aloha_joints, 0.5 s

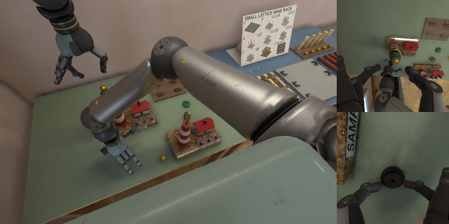R joints 85 -11 -123 83 -58 0 -19, 407 94 825, -3 -1 -100, -92 -40 3, 43, tips 0 -31 129, 23 102 129, 0 29 130, -23 103 129. L joints 129 9 -129 85 -62 41 -107, 584 77 1165, 1 1 -100, 0 -100 -1, 55, tips 0 37 145, 23 -102 129, 0 -36 147, -23 -103 129. Torso joints 818. Base. Head -21 57. Camera 121 -24 1531, 50 -19 -84, -36 -93 0
[2.260, 0.152, -2.252, 1.488, -1.078, 0.710, -1.864, 0.44, 0.000, 0.037, 0.145, 0.023, -0.102, 0.129, 0.000, -0.036, 0.147, -0.023, -0.103, 0.129, 1.483, -0.194, -2.140, 1.442, -1.021, 0.008, -0.328, 0.34, 0.000, -0.031, 0.129, 0.023, 0.102, 0.129, 0.000, 0.029, 0.130, -0.023, 0.103, 0.129, 0.818, 0.000, 0.000, 0.000, -0.365, 0.999]

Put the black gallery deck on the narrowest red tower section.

[2.259, 0.153, -2.252, 1.489, -1.078, 0.708, -1.863, 0.44, 0.000, 0.038, 0.145, 0.023, -0.102, 0.130, 0.000, -0.036, 0.147, -0.023, -0.102, 0.130, 1.438, -0.192, -2.140, 1.405, -1.024, -0.019, -0.361, 0.34, 0.000, -0.031, 0.129, 0.023, 0.103, 0.130, 0.000, 0.029, 0.131, -0.023, 0.103, 0.129, 0.819, 0.000, 0.000, 0.000, -0.364, 0.999]
